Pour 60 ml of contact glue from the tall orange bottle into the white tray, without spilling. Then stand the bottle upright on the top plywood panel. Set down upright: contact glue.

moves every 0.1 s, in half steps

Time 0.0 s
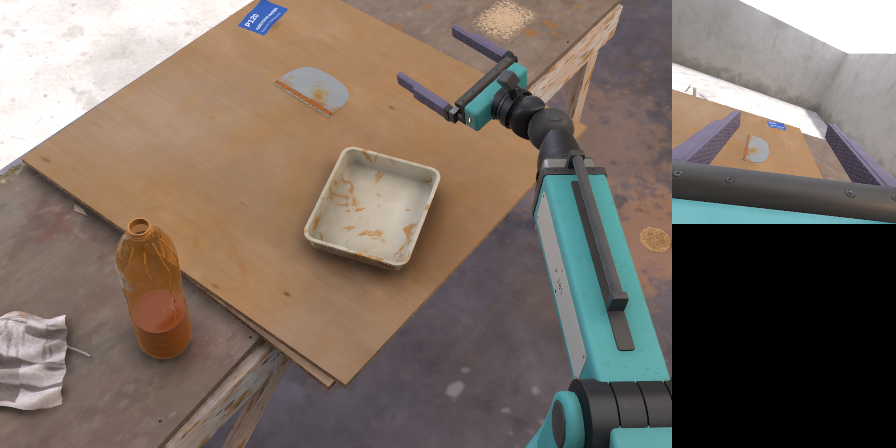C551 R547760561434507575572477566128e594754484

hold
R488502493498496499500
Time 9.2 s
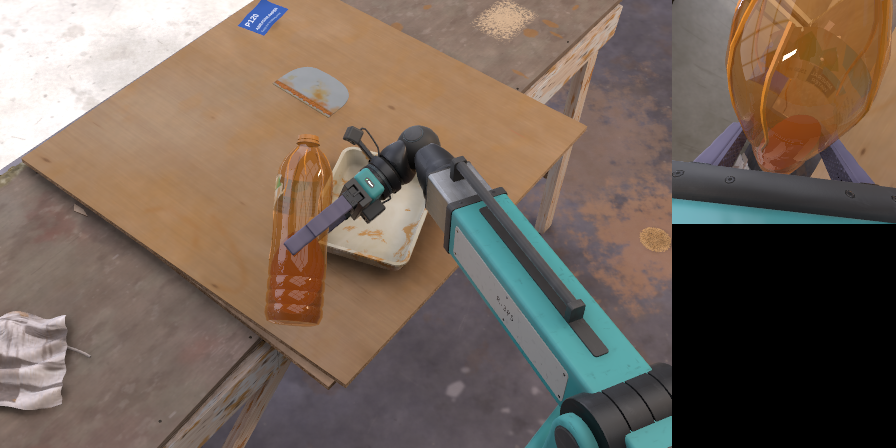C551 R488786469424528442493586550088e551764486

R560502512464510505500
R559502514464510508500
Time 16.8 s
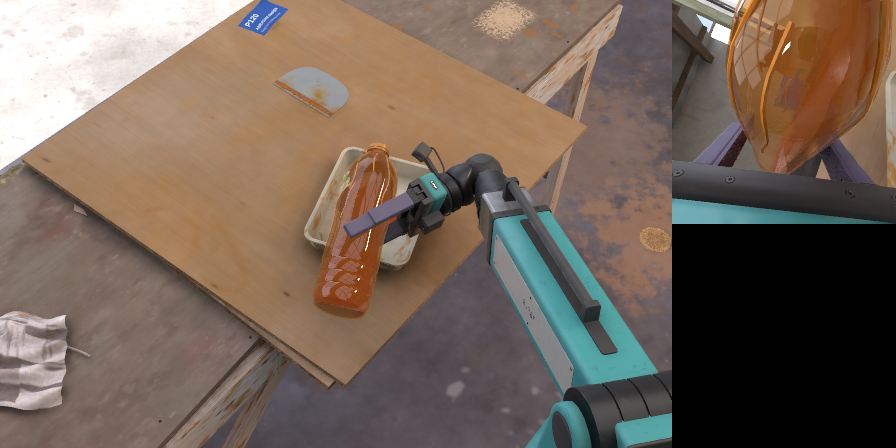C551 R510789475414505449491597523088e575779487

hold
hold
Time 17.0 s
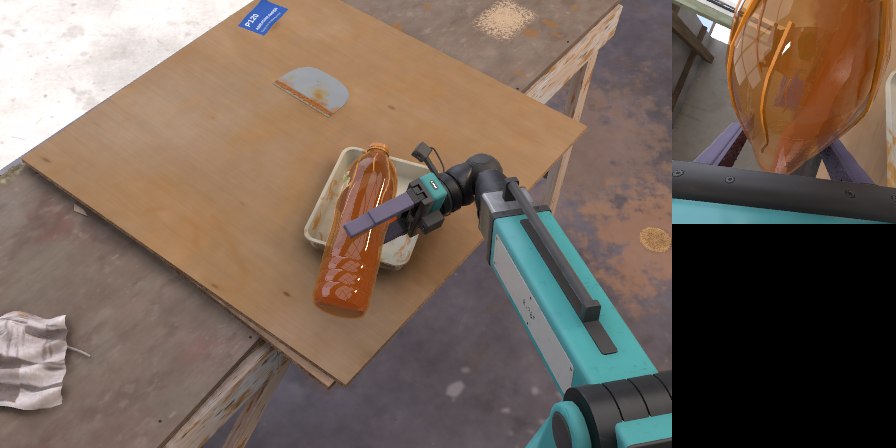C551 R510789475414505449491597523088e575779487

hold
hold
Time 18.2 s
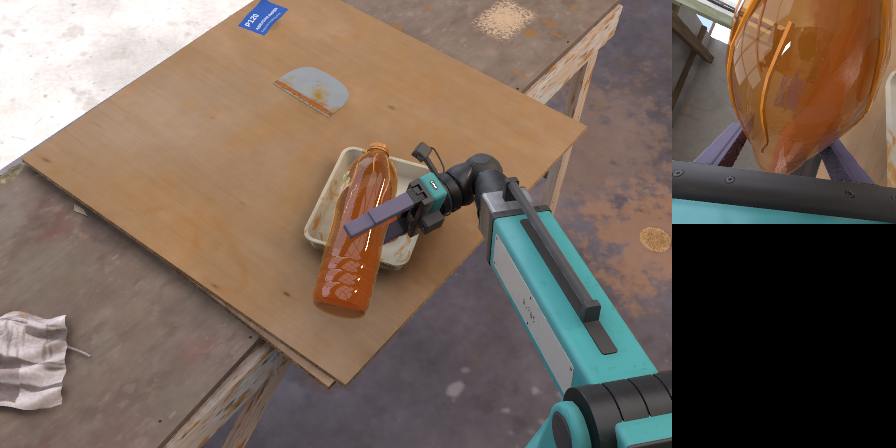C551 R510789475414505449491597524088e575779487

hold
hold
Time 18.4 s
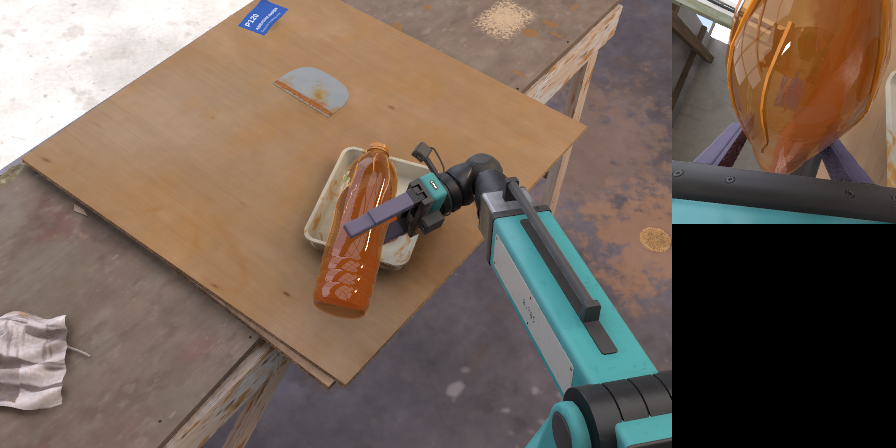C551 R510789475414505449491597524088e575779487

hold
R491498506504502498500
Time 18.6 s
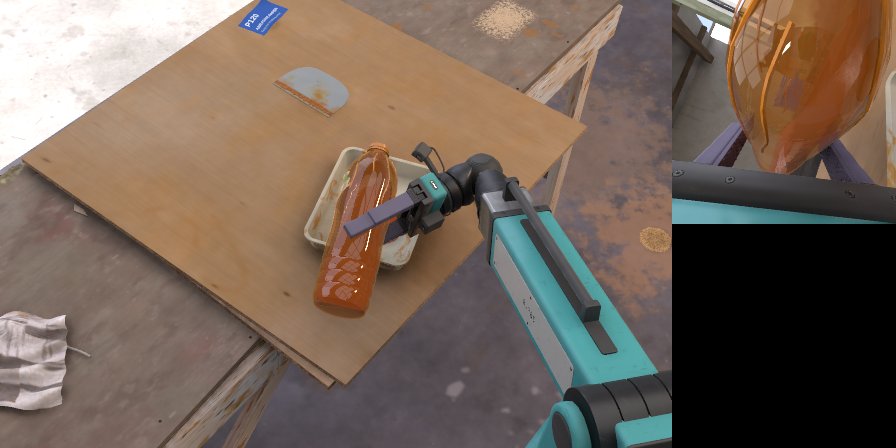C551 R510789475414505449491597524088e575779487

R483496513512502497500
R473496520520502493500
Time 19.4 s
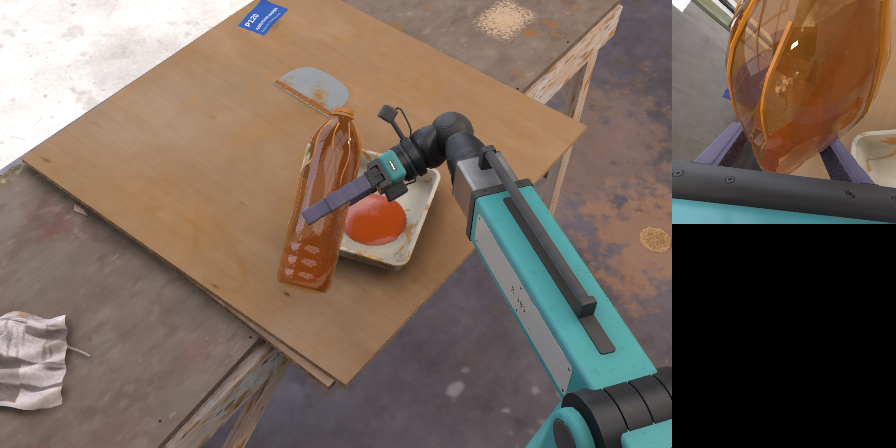C551 R494787488415536462506579562088e562761491

R447494545533506489500
R446494547531506488500
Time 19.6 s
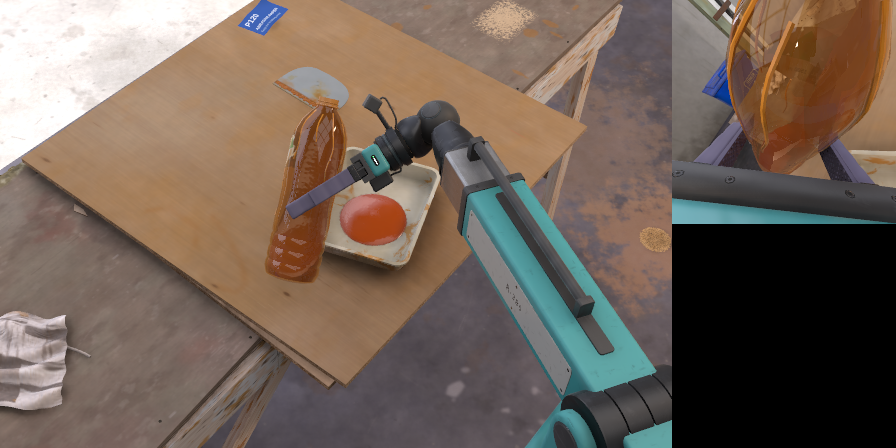C551 R488787493416545469511570571088e557756491

R444494546531506488500
R443496547533508489500
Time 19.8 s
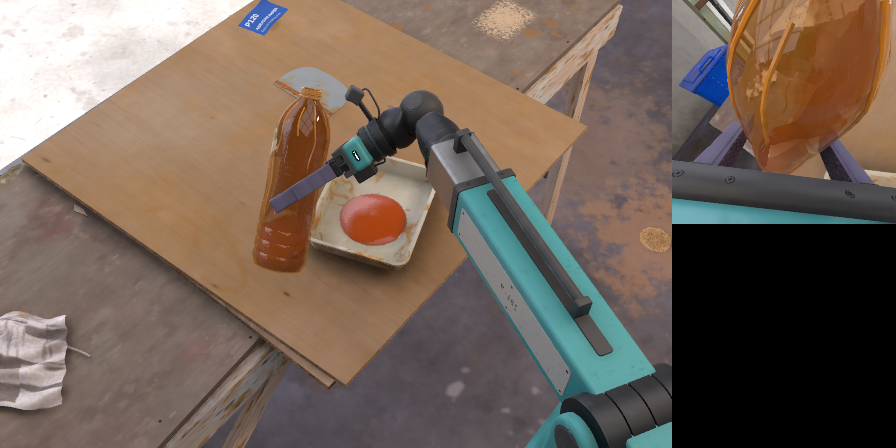C551 R482787498418552477516560579088e551751491

R444498548533508489500
R443500550531506488500
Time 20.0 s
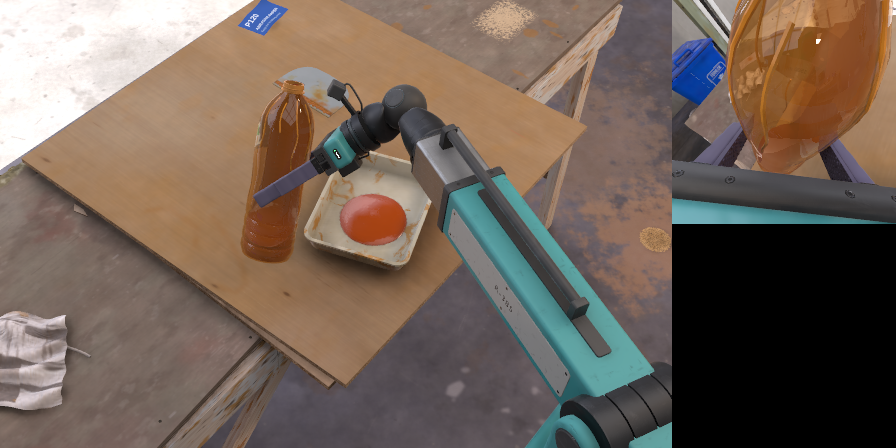C551 R476787503420558486520549585088e544748490

R440500550531506488500
R440502550531508488500
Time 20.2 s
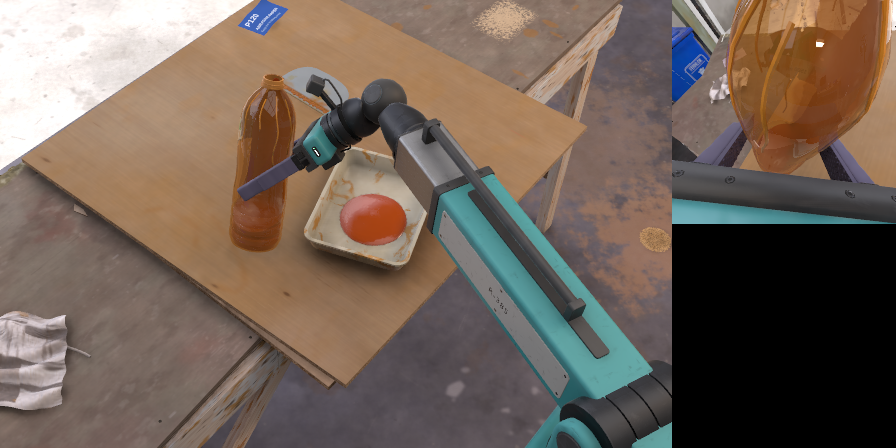C551 R469788508422563495524537590088e537745490

R443506550531508488500
R446512550531508488500
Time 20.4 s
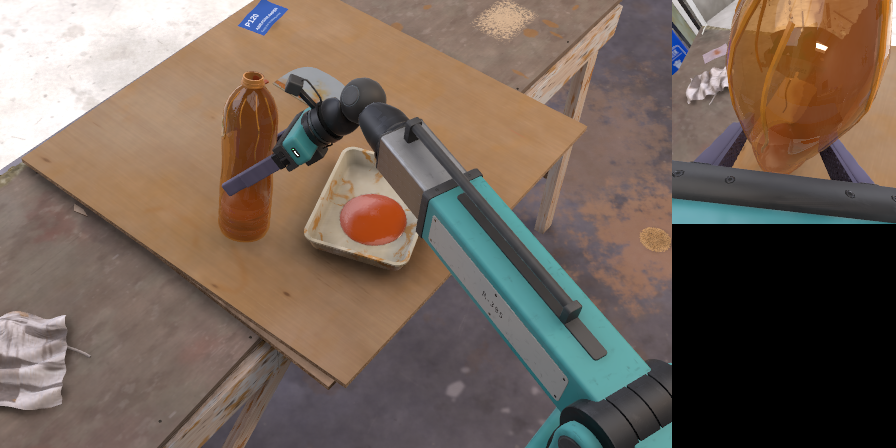C551 R463789514425566505528525593088e530743489

R450518548531510488500
R463522537528508489500
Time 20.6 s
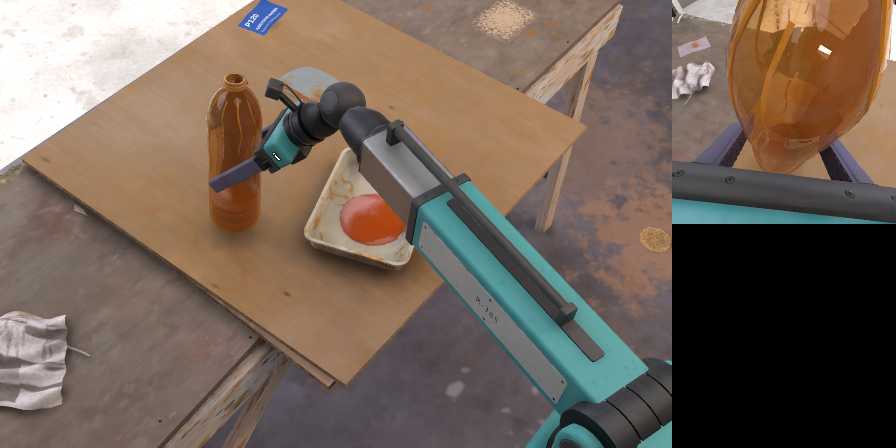C551 R458791519429569515533513594088e523744488

R474524525523506492500
R488524516516506495500
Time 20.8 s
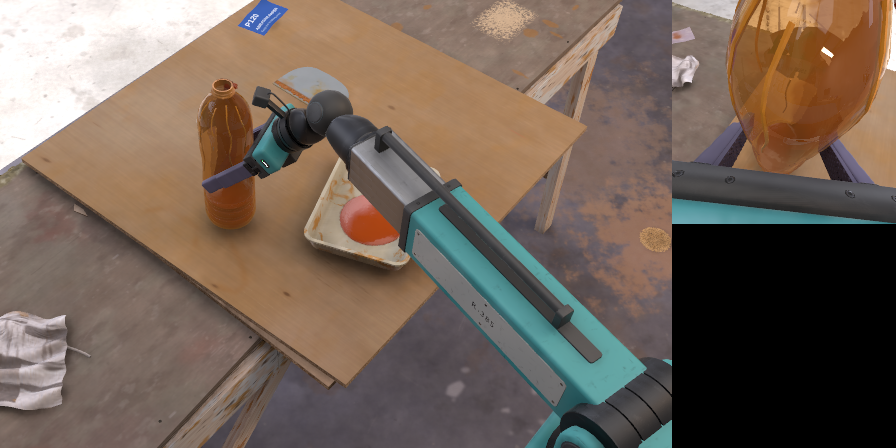C551 R455794521431569522535504594088e519745486

R497520508511504496500
R500510503
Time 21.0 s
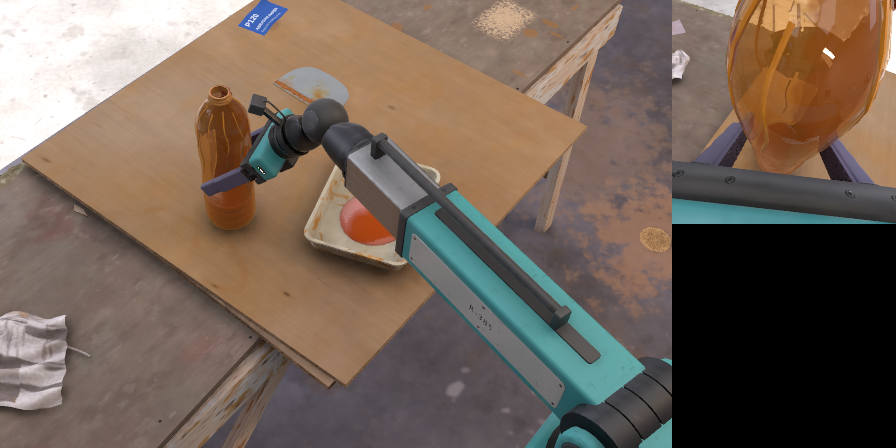C551 R455796522432569526536501593088e517747484

hold
R501498498
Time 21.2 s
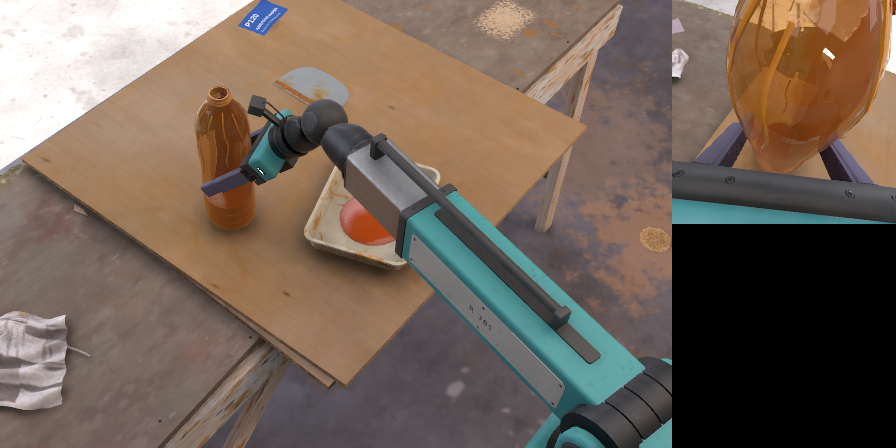C551 R455796522433569525536501593088e517748484

hold
hold
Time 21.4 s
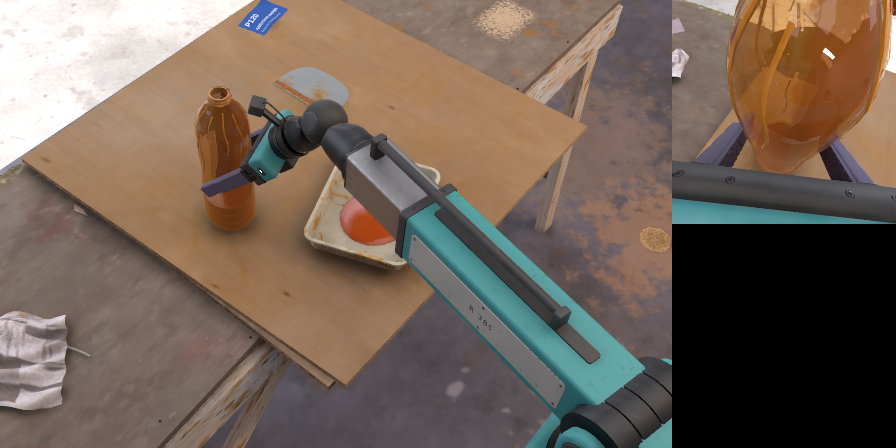C551 R455796522433569525536501593088e517748484

hold
R500498500501502498500
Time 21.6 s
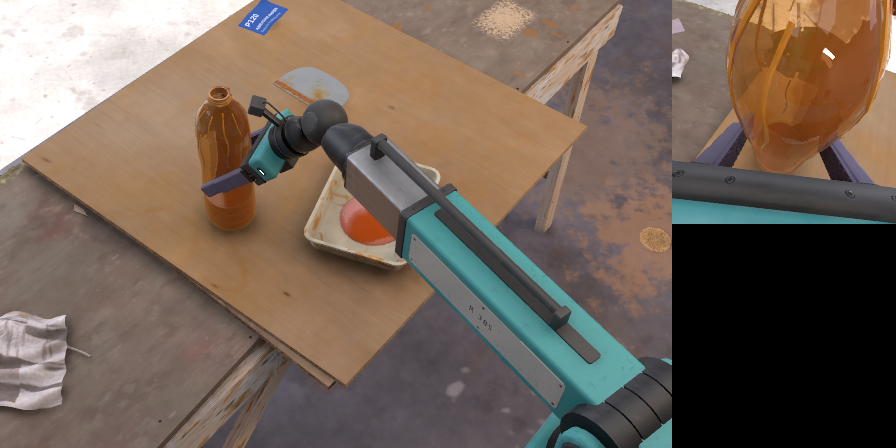C551 R455796522433569525536501593088e517748484

hold
R501496498502500501500
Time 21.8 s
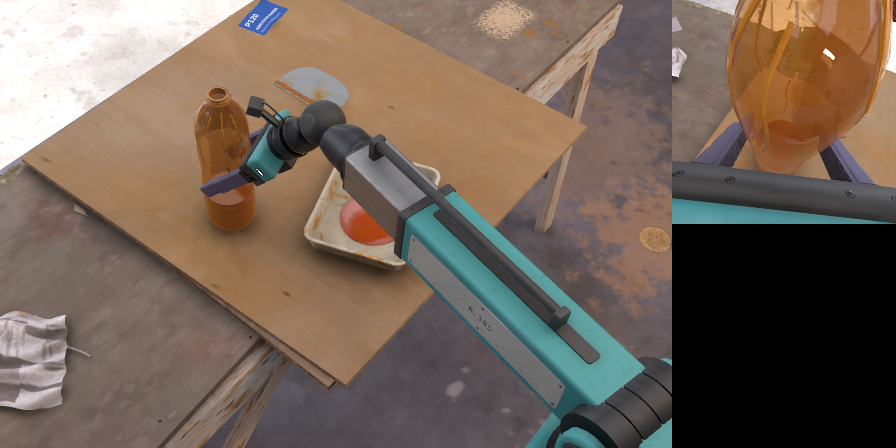C551 R455796522433570526537500593088e517748483

hold
R503502500
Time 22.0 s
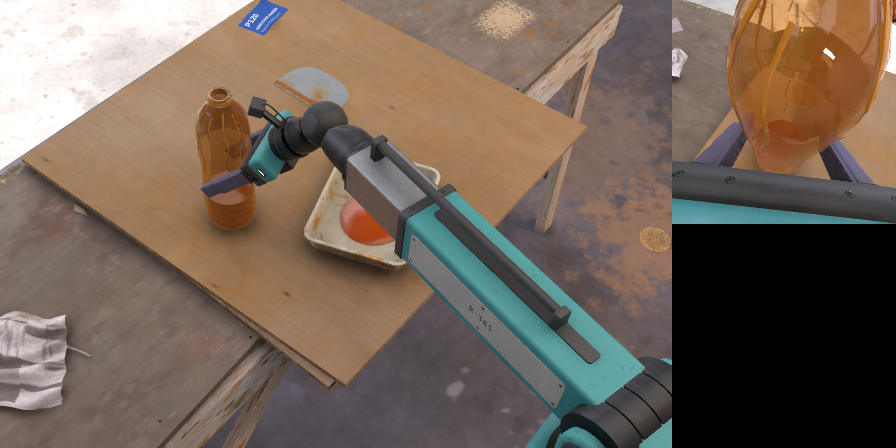C551 R455796522433569526536500593088e517748483

R500506500
R500510500
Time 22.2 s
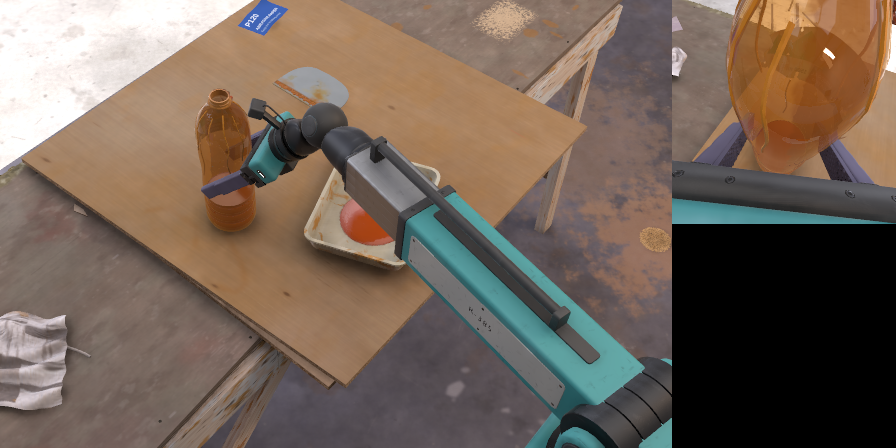C551 R455797522433569526536500593088e517749483

R500510500
R501498498
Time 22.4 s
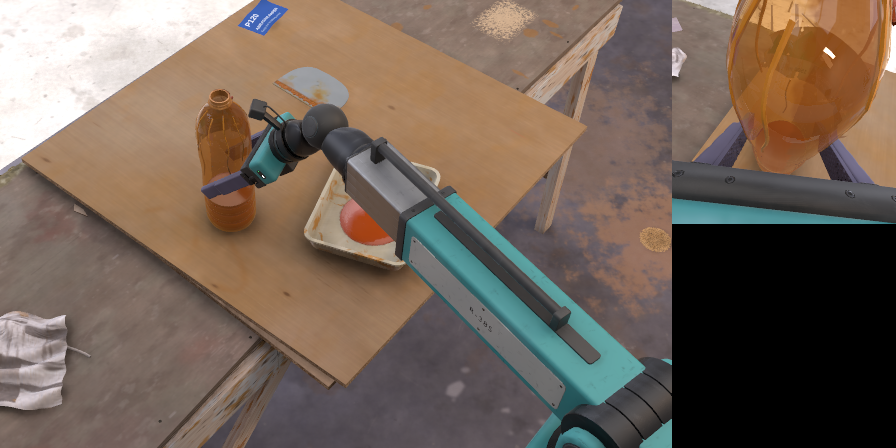C551 R455797522432569526536500593088e517749483

hold
hold
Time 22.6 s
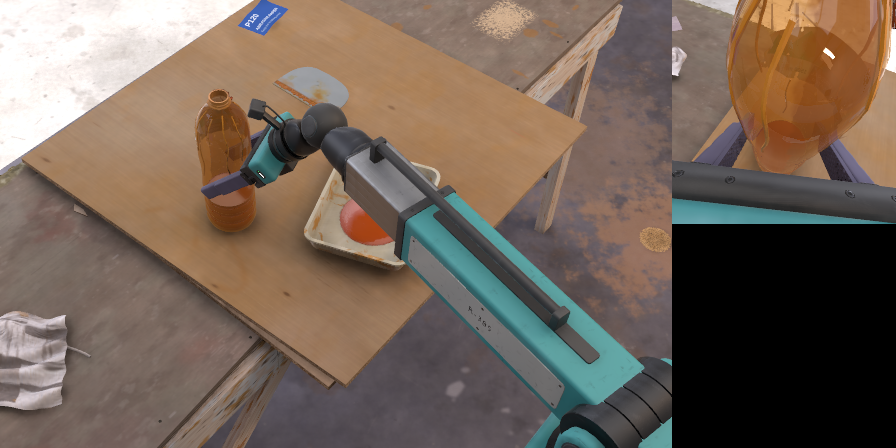C551 R455797522433569526536500593088e517749483

hold
hold
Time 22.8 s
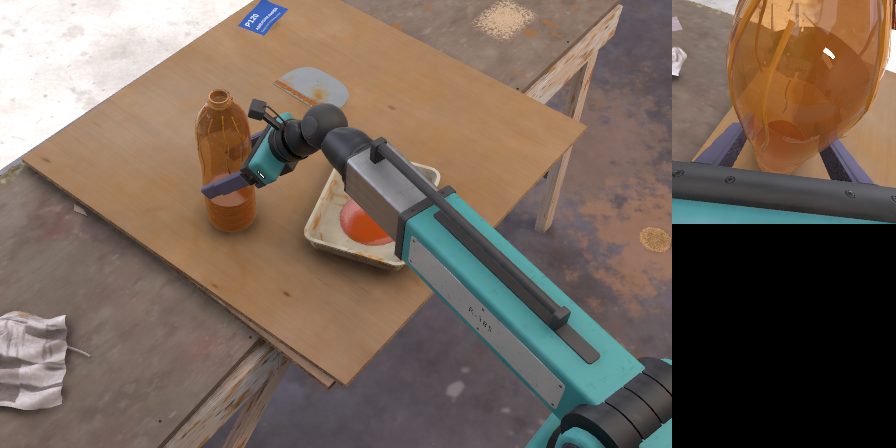C551 R455797522433569526536500593088e517749483

hold
hold
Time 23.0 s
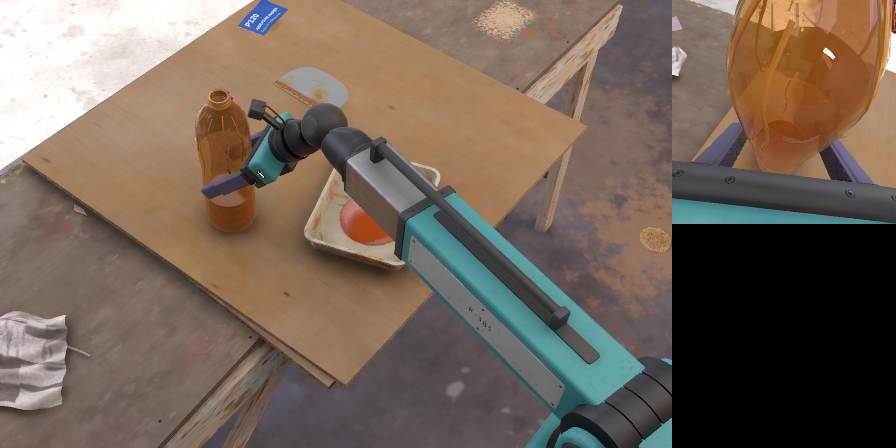C551 R455797522433569526536500593088e517749483

hold
hold
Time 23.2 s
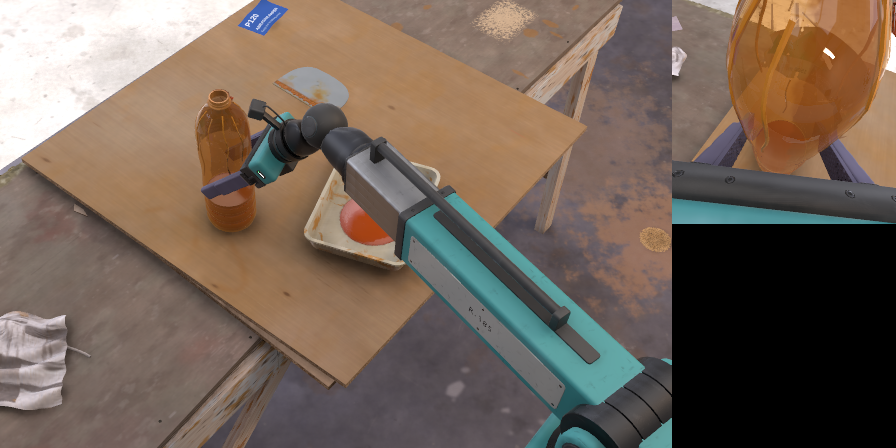C551 R455797522433569526536500593088e517749483

R500500500500500500540
hold
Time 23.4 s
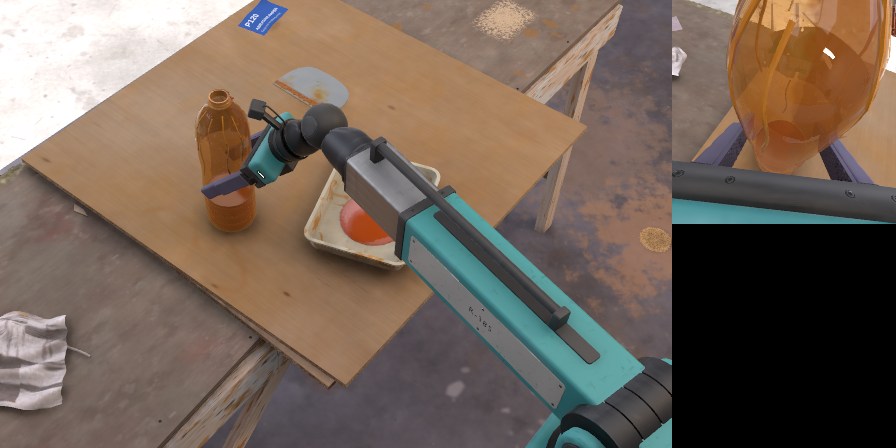C551 R455797522433569526536500593088e517749483

hold
hold
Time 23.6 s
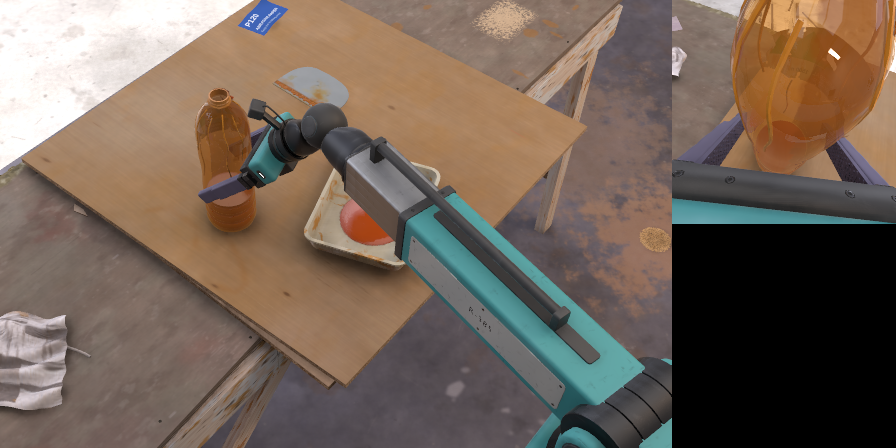C551 R455797522433569526536500593120e517749483

hold
hold
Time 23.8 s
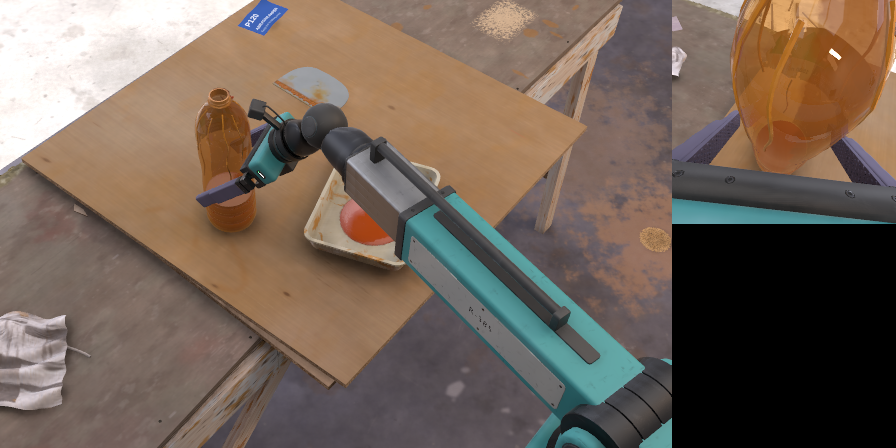C551 R455797522433569526536500593128e517749483

hold
R518494493
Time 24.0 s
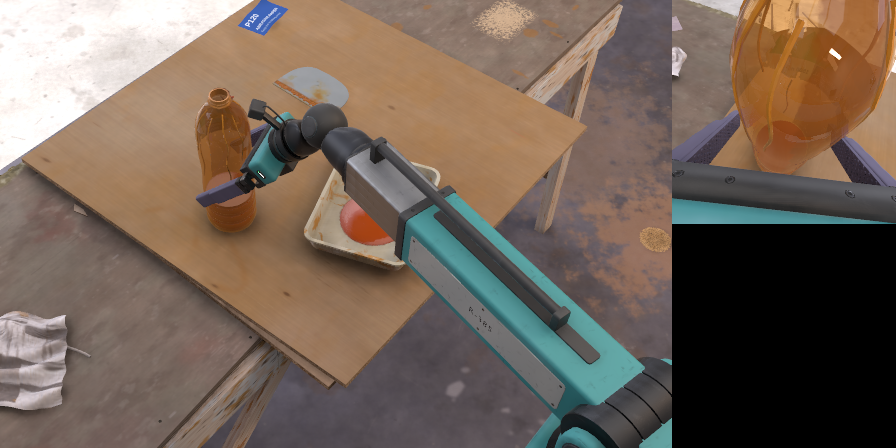C551 R455797522433569526536500593128e517749483

R538488486
R561478475
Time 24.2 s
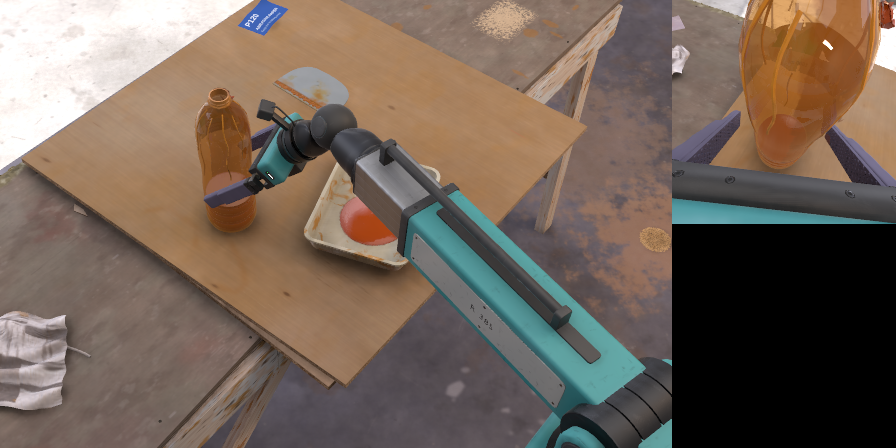C551 R460796520433569526536500593128e521748482

R577468470
R583458469
